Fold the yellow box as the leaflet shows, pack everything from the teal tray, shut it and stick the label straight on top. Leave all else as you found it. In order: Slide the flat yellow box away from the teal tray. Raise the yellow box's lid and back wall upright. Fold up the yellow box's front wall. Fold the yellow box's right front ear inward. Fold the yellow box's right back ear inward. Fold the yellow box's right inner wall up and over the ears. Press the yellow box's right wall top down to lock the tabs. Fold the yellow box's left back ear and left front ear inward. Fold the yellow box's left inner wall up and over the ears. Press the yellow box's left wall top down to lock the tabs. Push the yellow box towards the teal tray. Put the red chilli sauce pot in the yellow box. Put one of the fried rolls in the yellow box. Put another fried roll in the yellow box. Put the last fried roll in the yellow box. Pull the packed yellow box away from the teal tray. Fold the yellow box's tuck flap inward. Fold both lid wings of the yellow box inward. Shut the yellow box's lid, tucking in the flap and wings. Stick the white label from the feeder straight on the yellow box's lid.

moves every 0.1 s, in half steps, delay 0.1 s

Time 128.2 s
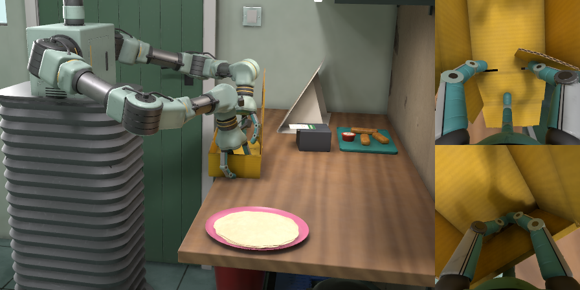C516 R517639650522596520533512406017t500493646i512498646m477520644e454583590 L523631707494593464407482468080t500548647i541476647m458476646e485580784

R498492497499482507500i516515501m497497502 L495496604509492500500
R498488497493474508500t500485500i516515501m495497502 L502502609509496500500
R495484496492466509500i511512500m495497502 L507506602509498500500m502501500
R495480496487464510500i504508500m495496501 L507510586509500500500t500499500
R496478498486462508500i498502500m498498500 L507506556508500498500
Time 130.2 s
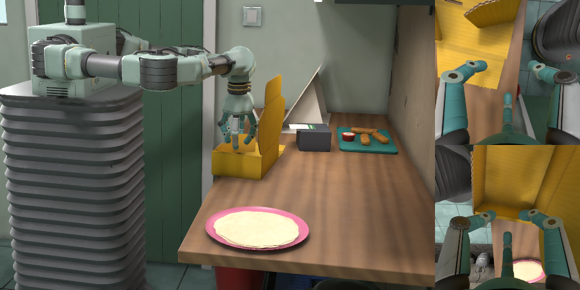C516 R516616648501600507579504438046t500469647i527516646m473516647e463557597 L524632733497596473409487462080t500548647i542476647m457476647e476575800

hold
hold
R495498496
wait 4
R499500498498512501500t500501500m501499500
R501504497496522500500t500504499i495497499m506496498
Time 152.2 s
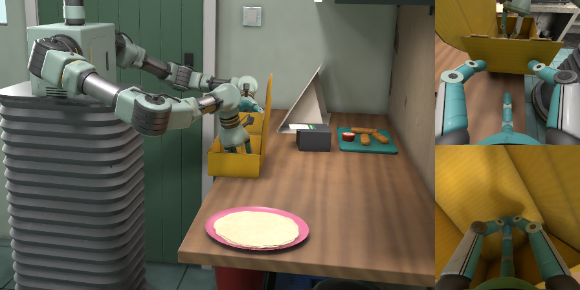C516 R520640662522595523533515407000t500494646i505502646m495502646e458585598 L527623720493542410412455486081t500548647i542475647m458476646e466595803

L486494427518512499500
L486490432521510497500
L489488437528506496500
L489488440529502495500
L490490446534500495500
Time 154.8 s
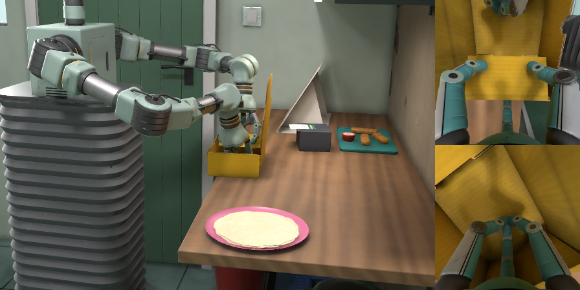C516 R520640662522595523533515407000t500494646i505502646m495502646e458585598 L522628696497597476407489465076t500545647i541477647m460477647e491570772

L498516497521500497500t500495500i495502500
L499516503512500500500t500495500i495502500
L499516507507500501500t500495500m501500500
L500516509507500501500t500495500i495502500
L500516509t500494500i495502500
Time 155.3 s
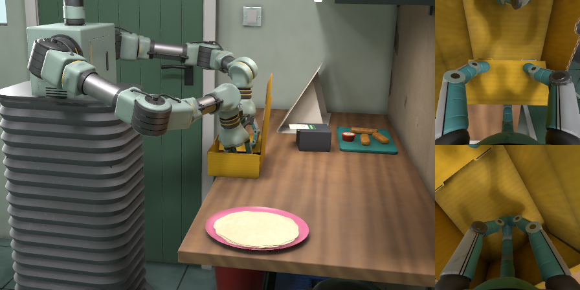C516 R520640662522595523533515407000t500494646i505502646m495502646e458585598 L522631695499600491407496464069t500538647i538479647m460477647e493568765

L500516509506500499500t500494500i495502500
L500516509t500494500i495503500
L500514509504500500500t500494500i495503500
L500512509t500494500i495503500
L502510508t500493499i495503499
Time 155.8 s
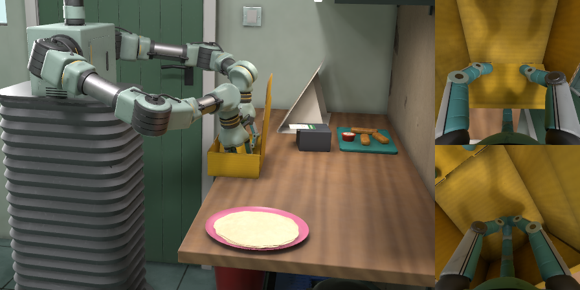C516 R520640662522595523533515407000t500494646i505502646m495502646e458585598 L522634697499600494407497464060t500532647i532482647m461477647e493568764

L502510508502500499500t500493499i495503500
L502510508t500493499i495503500
L500508509503500498500t500494499i496502500
L500508509t500494500i495502500
L500506509t500494500i495502500
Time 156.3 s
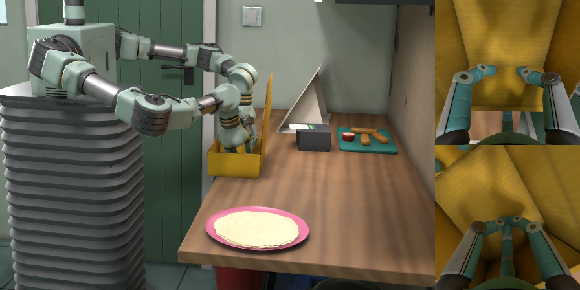C516 R520640662522595523533515407000t500494646i505502646m495502646e458585598 L522636698499600496407498463051t500525647i526486647m461477647e493569764

L501504511t500494500i495502500
L501504511t500493499i495503500
L502504512t500492499i495503500
L503504514i494503499
L503504517t500491498i493503499
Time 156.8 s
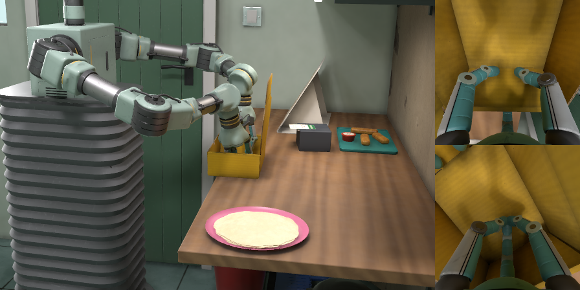C516 R520640662523595524533515407000t500493646i505502646m496502645e458585598 L522637699500600496407498464046t500522648i522488648m461477647e493569765

L503506517t500490498i493503499
L504506519
L504508519t500490498i492503499
L504508519t500495498i492503499
L504508519i491503498
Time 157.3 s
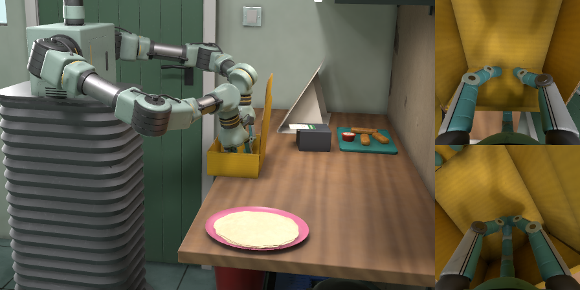C516 R520640663522594524533516407000t500493646i505502646m496502645e458585598 L522636700500600496407498464042t500520649i519491648m461477647e493569766

Li490503498
Li489502498
Li489502498
Li488502497
Li487503497
hold
Li486503497
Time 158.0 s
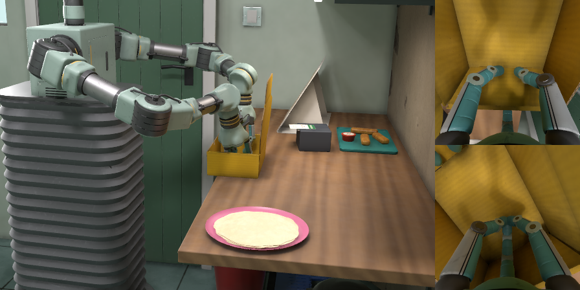C516 R520640663522594524533516407000t500493646i505502646m496502645e458585598 L523636700500600495407498464041t500522649i518495650m461477647e493569767

Lt500488495i484504493m507504499
Lt500477489i470511481m522513494
Lt500467481i460517467m535520486
Lt500467479i460516465m533519484
Lt500470481i466511472m524514487
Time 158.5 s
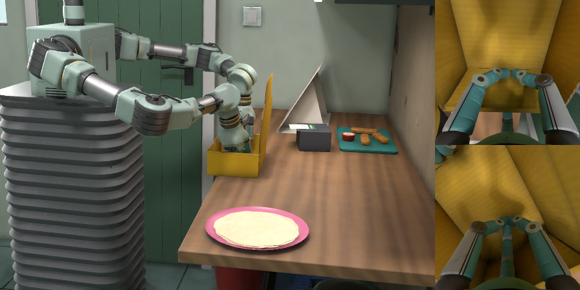C516 R520640663523595524533515407000t500493646i505502646m496502645e458585599 L522637701500600495407498464017t500514646i506505643m476486643e493569767

Lt500472483i468512474m520511489
hold
Lt500473483i468514473m517510490
L505502504t500479488i474511481m513508493
L505502501503502501500t500493496i490504494m505503497
L506504499504504500500t500501500i501500500m499500500
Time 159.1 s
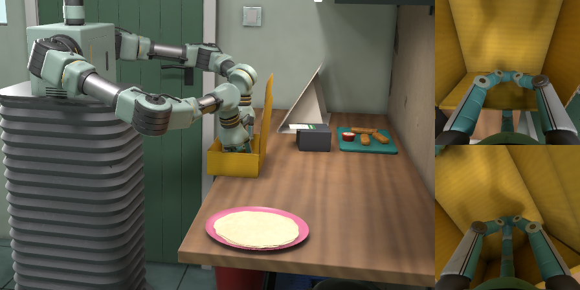C516 R520640663522595524533515407000t500493646i505502646m496502645e458585599 L523637702499600496407498464008t500510646i504503643m483490642e493569767

L506506499t500502499i502499500m498499500
L503506498502504499500t500502499i502498500m498497500
L502506499t500502499i502497500m497497500
L500506500t500509500i514488502m491494503
Lt500511500i518485502
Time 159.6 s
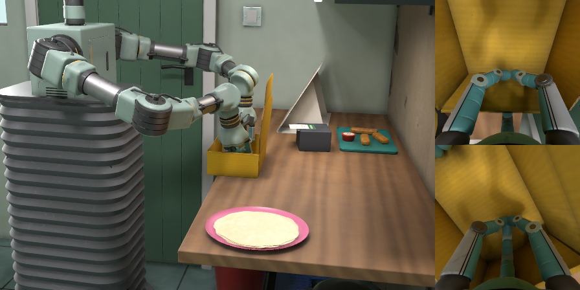C516 R520640663522595524533516407000t500493646i505502646m496502645e458585599 L523638702499600497406499465015t500515646i507502643m480488642e493569766

L499504503t500504501i502492503m497499504
L499500503t500502501i498497502m500500503
L500498504t500501501i497500501
Li495502499m503502500
Lt500502500i493503499m504503500
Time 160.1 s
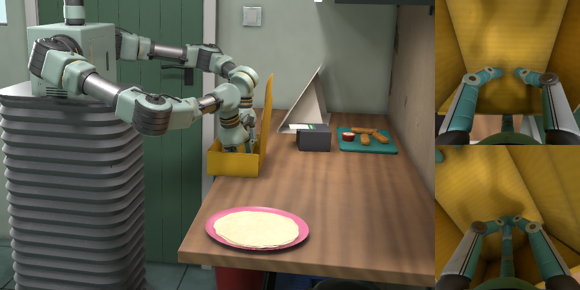C516 R520640663522595524533516407000t500493646i505502646m496502645e458585599 L524639703500600497406499466032t500523647i517491647m474485647e493570767

Li493502499m505503500
L498498501i493502499
Li491503499m504502500
Lm505502500
Li490503498m505502500
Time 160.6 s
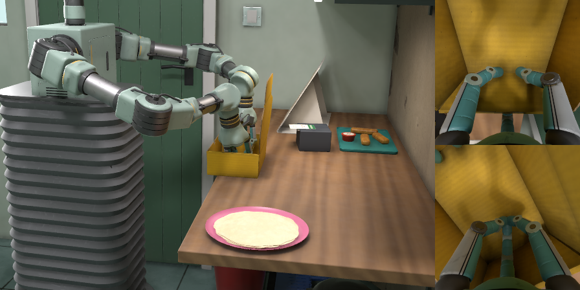C516 R520640663522595524533516407000t500493646i505502646m496502645e458585599 L524639703500600497406499466029t500525647i517493649m479488647e493570767

Li489503497m505503500
Li488504497m504503500
Lm504503500
Lt500499499i491502496m501501499
Lt500488495i478509487m514508491
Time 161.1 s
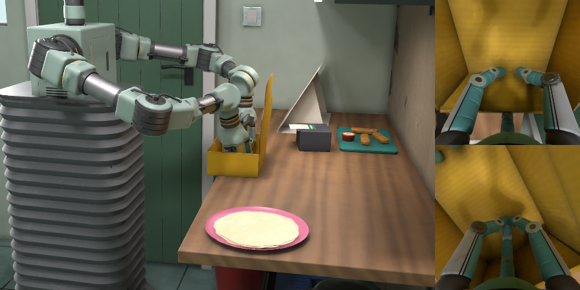C516 R520640663522595524533516407000t500493646i505502646m496502645e458585599 L524639703500600497406499466022t500525647i514496650m485491647e493569767

Lt500478489i466515474m527515480
Lt500472485i459519464m534519472
Lt500481489i468513471m531518474
Li468512472
hold
L497502499m531517475
L497510499m531517474
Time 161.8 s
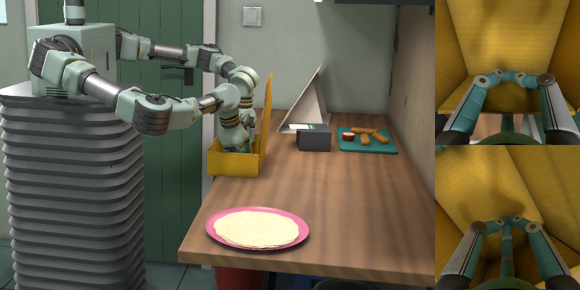C516 R520640663522595524533516407000t500493646i505502646m496502645e458585598 L524639704500600497406499465005t500512642i505503644m488494644e493570767

L497516499
L497522499
L497522499
Lt500484491i468511472m531516476
Lt500483490i469512472m530517476
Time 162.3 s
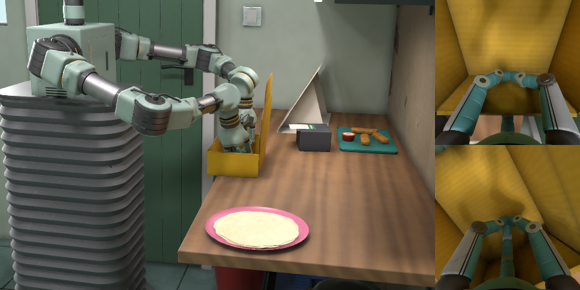C516 R520640663522595524533516407000t500493646i505502646m496502645e458585599 L524640704500600497406499465005t500512641i505503644m488494644e493570767

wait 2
R493502495 L497508499
R493478495 L496496498
R491448496499502503500 L495494499
R491416496 Lm531516476
R486386496500502500500
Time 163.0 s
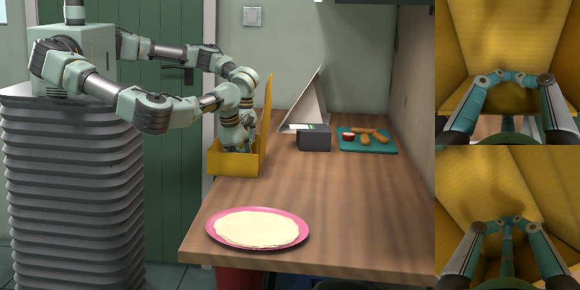C516 R519639663520595523533515407000t500494646i505502646m495502646e459584598 L524640703499600498406499465005t500513642i505504643m488495644e493570767

R480372493
R472366484
R464372472 L500498500
R448390454e474444446 L514498497t500485492i471510476m528515479
R431412436t500526481i468482470m530483472 L531498494t500491496i476506484m521512486
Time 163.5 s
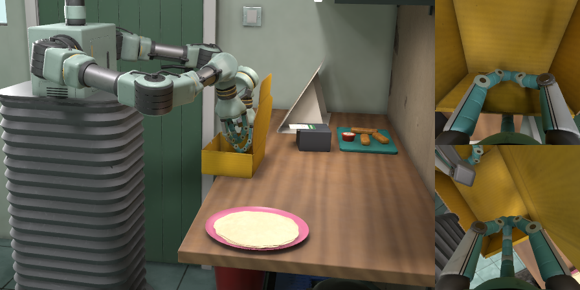C516 R516616661521595523532515406000t500494646i505502646m495502646e459569593 L524639703500600497406499466005t500512642i505504644m489494644e493570767

R419430422t500520486i474485478m524486480 L545496490i476506483
R414444418500500500500t500514491i482489486m516490487 L551498489t500490495m521513486
R422456427t500507495i490494493m508495494 L552498491500498500500
R437466442t500502498i497498497m502499498 L548498491m521514485
R460478465 L535498496t500489494i473506481m522515484
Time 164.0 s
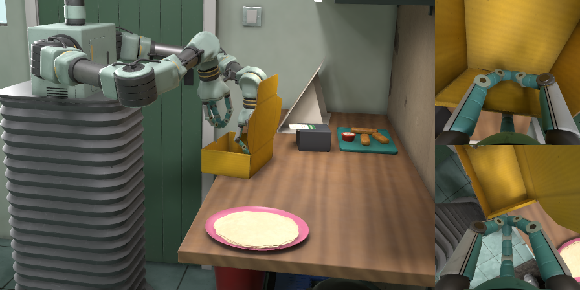C516 R502602647521595523532515406000t500492646i506502647m495502646e449562579 L532639702499600497406498466006t500513642i506504644m489494644e494569762

R478488482 L520498498t500486492i471508477m525517480
Ri496497498m503499499 Lt500487492i472507478m524516481
Lt500490494i475505482m521514484
Lt500490495m520514485
Li475504483
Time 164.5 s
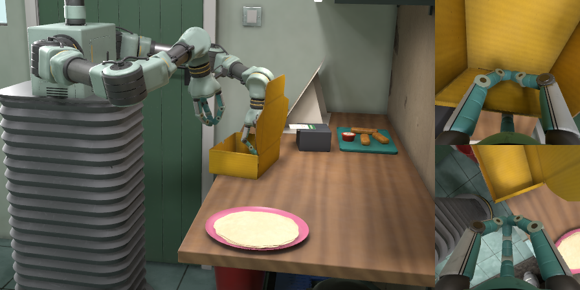C516 R497599642521595523532515406000t500491646i507503647m494503646e445561574 L536639701499600498406498465006t500513642i506505644m490494644e494569758

Li474504482
hold
R499498503 L497498502m520515485
R500498504
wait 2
L497498502
hold
Rm504498498
Ri495496497
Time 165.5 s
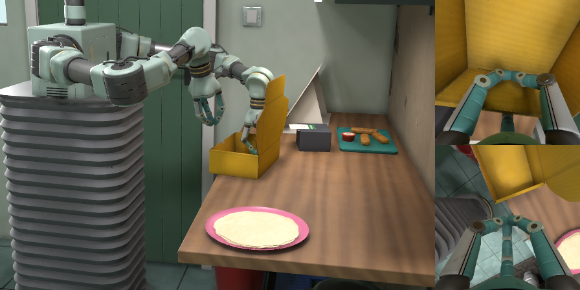C516 R497599643521595523532515406000t500491646i507502647m494503646e445561574 L536639701499600497406498465006t500513642i506505644m489494644e494569759

Rt500504498 L497498502500498500500
L497498502500496500500i474503483m520516485
L497498502500492500500
L498498501500490500500i474503482
L498498501500488500500t500488494i472504481m521517483
L498498501500484500500t500486492i469505477m524518480e499514494
L498498501500480500500t500483490i467507473m527520476
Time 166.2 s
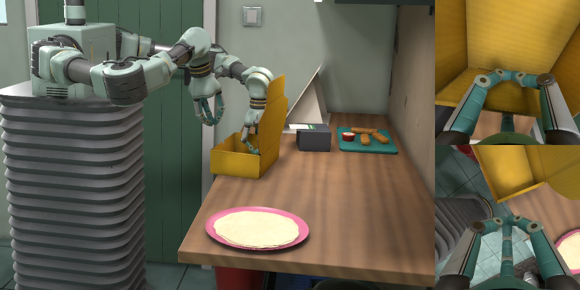C516 R497599643521595523532515406000t500491646i507502647m494503646e445561574 L536639701499600498408498461006t500513642i506505644m489494644e494569759

L498498501500478500500t500482489i466508471m528521474
L497498502500480500500
L497498502499484498500i466507471
L497498502499488498500
L498498501500490500500
